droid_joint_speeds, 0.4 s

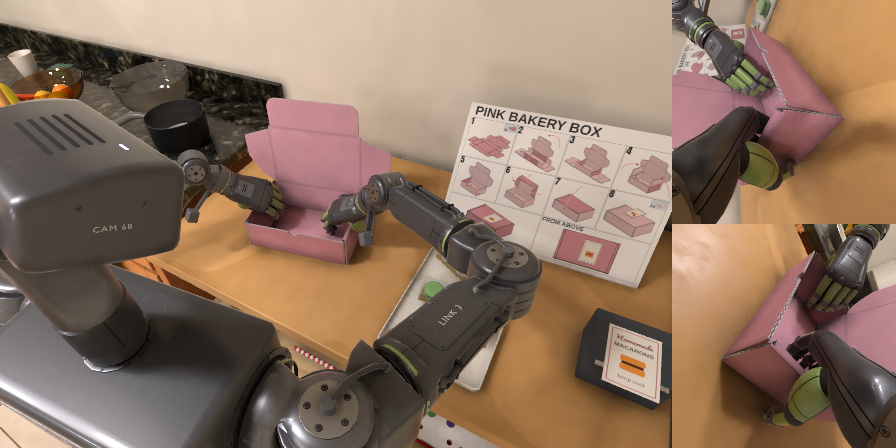R joints 83 29 -93 83 100 -45 -52, 546 -22 19, 30 1 -96, -7 100 -1, 71, tips 15 2 124, 19 89 125, 4 89 125, -13 84 122, -27 86 109. L joints 64 57 -68 101 87 -48 -57, 534 198 32, 47 5 -88, -9 100 1, 18, tips 15 -35 123, 21 -68 125, 4 -67 125, -13 -64 121, -27 -65 109. Torso joints 387. Base. Camera -79 -308 714, 64 33 -69, 40 -92 -7

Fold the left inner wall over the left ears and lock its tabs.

[0.00, 0.00, 0.00, 0.01, 0.00, 0.00, 0.01, 0.26, 0.000, 0.000, 0.000, 0.000, 0.000, 0.000, 0.000, 0.000, 0.000, 0.000, 0.000, 0.000, 0.000, 0.000, 0.000, -0.12, 0.11, 0.00, 0.23, -0.39, 0.31, 0.10, 1.00, 0.004, -0.018, -0.007, 0.000, 0.014, -0.004, 0.000, 0.010, -0.002, 0.002, 0.002, -0.001, 0.000, 0.006, 0.000, 0.000, 0.000, 0.000, 0.000]
